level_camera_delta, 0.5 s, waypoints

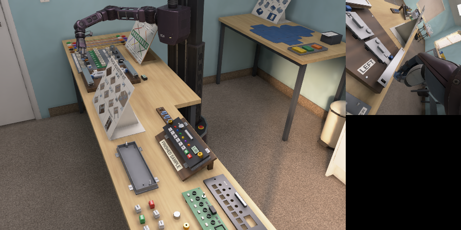R -600 798 1915, -17 98 -13, 41 -5 -91, 3, tips 13 32 104, 20 47 106, 4 48 105, -8 34 48, -17 32 45. Base. Camera 1707, 0 55 83, 100 0 0

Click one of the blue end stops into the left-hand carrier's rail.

R499548502500500500497t503522490i498488495m500491495r500500499l501500500 B500500500
